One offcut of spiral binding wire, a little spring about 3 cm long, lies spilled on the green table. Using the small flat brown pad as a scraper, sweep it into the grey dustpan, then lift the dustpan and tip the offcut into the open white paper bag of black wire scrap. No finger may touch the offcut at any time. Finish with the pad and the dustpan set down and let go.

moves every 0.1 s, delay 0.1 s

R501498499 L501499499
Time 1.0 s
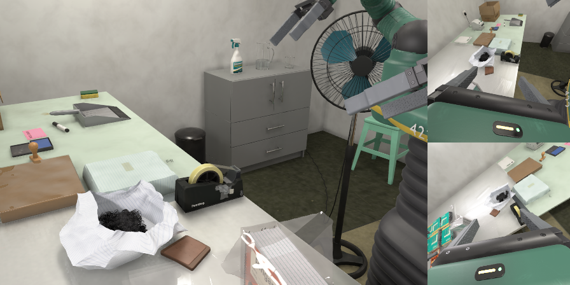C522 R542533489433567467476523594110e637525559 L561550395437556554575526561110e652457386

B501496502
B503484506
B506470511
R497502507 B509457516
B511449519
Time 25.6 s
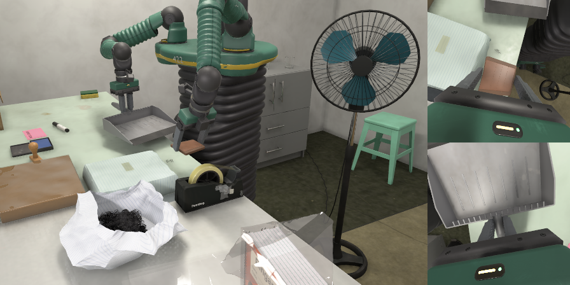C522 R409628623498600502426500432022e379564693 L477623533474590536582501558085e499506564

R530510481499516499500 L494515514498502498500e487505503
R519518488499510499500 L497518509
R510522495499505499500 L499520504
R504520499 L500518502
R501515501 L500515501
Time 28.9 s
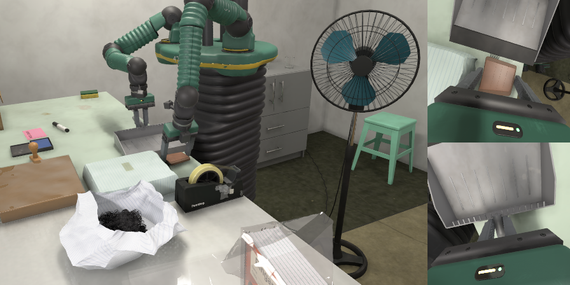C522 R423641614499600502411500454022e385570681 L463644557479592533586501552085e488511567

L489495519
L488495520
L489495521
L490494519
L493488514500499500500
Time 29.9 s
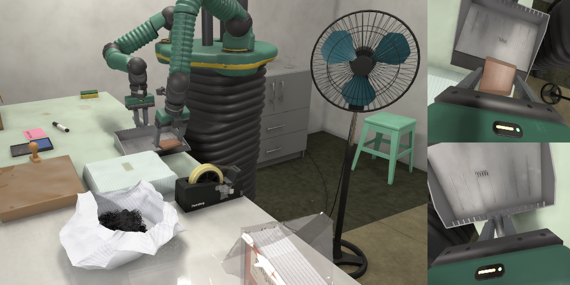C522 R423641614499600502411500454022e385570681 L456635569478592534585501553085e485501574

hold
hold
L503494496
L506489491
R500497501500500500500 L510481483
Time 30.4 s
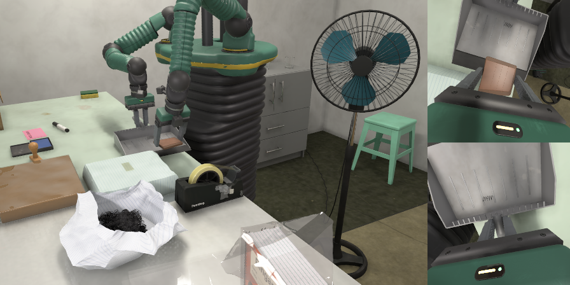C522 R423641614499600502411500454022e385570681 L456633567478592534585501553085e485500574

R500495502499500499500 L514474476500499500500
R500489503497500498500e498502510 L513467470
R499483504494500497500 L509465467500498501500
R498477506492500496500 L496468469501495501500
R495473507492500496500 L480472473503492502500
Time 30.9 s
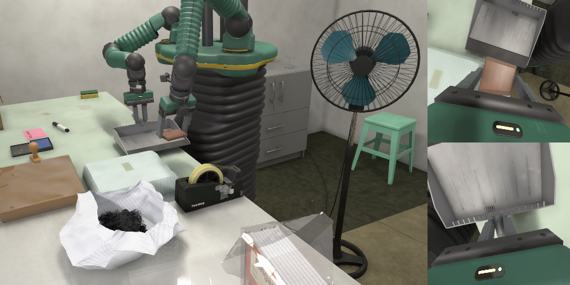C522 R423636615502600497411500453022e384570685 L462618552477591533583501555085e490493575

R487473509493500496500 L464477477504490503500
R477475510494501497500e495494533 L452481479504488504500
R466479512496502498500e496493534 L446482481503486504500
R457482514498502499500e496490532 L446483482503486504500
R451484515499502499500e497488529 L451484483503487504500
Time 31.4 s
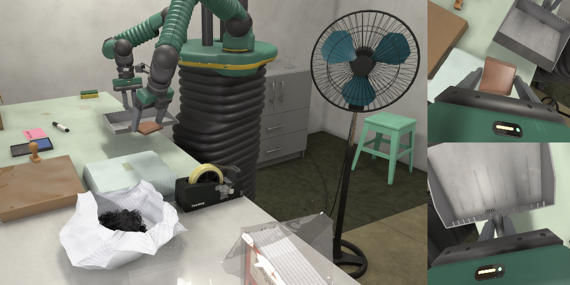C522 R410624620507599487411500454022e380566701 L439608540465588533570500572085e487498574

R449485515499503500500e498488526 L459486486503489504500
R449485515499503501500e498486522 L471489490502492504500
R449485515500503501500e498486518 L482493493501495503500
R449484515500503500500e499488514 L492496497
R449484515499503500500e499489511 L498498500500499501500
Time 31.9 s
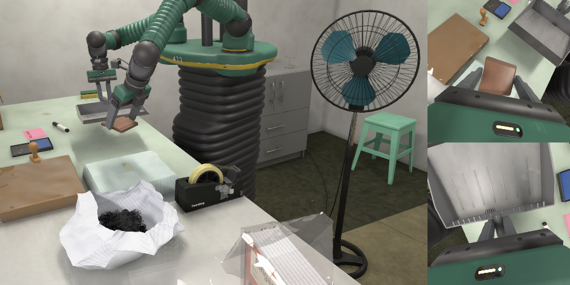C522 R382617628507599486409501458022e378559714 L422603533456584532559500581085e483505573

R449485515499502501500e498488508
R450485514499502501500e498489505 L502498501
R455485513499503501500
R462487511
R473491507
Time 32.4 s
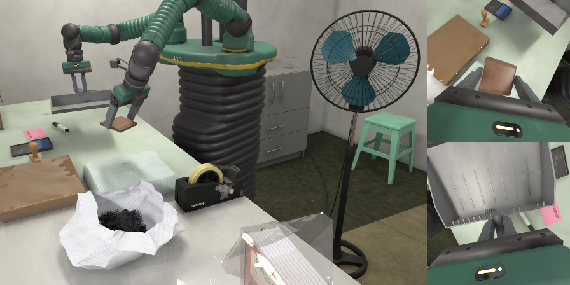C522 R356610635507599486408501462022e377553718 L422602533456584531558500581085e483505573

R484493504500501501500
R493495502
hold
hold
R502498500498500500500
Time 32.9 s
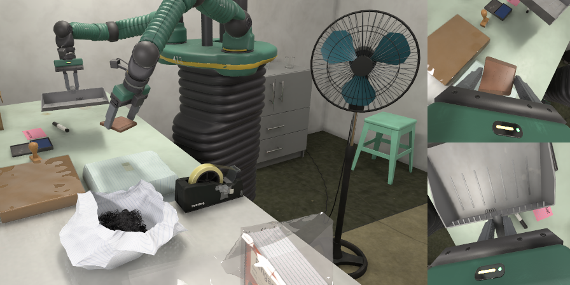C522 R349608637506599486407500463022e377550717 L422602533456584531558500581085e483506573

R502498500
hold
hold
hold
L503499499
hold
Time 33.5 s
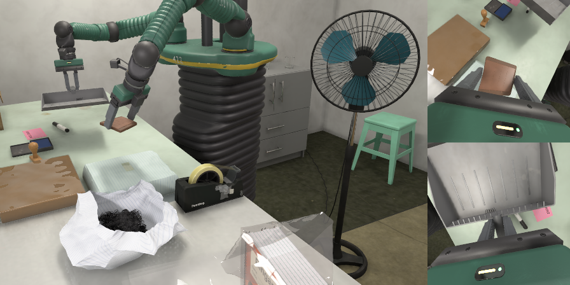C522 R349608637506599485407500463022e377550718 L422602533456584531558500581085e483505573

R502497500
hold
hold
B500502500
B502507500
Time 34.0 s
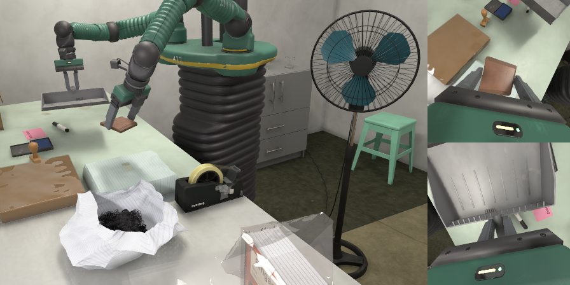C522 R349608637506599485407500463022e377550718 L422603533456584531558500581085e483506573

R503497499 B504515500
B506523499
B508530499
B510537499
B512543499
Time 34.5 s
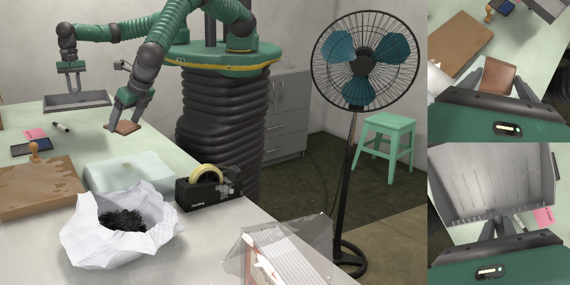C522 R355609627506599485407500463022e382550709 L428602523456584531558500581085e489506564

B513549499
B514554499
B516558499
B517561499
B517564499
